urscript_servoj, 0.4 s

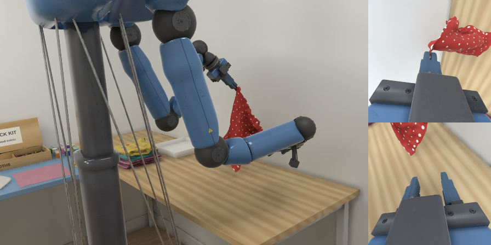R joints 6 7 93 55 -89 -77, 524 -79 980, 20 81 -56, 97 -24 0, 46. L joints 2 16 138 6 -112 -87, 539 211 1209, 67 -7 -74, -74 -3 -67, 2. Torso joints 777. Base. Camera -304 -1041 1368, 42 88 -20, 89 -44 -7
servoj([0.1068, 0.1268, 1.6195, 0.9668, -1.5593, -1.3487]) # right
rq_move(131) # right
servoj([0.0365, 0.2857, 2.4086, 0.1030, -1.9546, -1.5244]) # left
rq_move(250) # left
set_torso([0.777])
set_base([0.000, 0.000, 0.0000])

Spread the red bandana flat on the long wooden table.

servoj([0.0892, 0.1492, 1.5889, 0.9931, -1.5669, -1.3588]) # right
rq_move(139) # right
servoj([0.0334, 0.2938, 2.3889, 0.0954, -1.9492, -1.7389]) # left
set_base([0.000, 0.000, 0.0003])
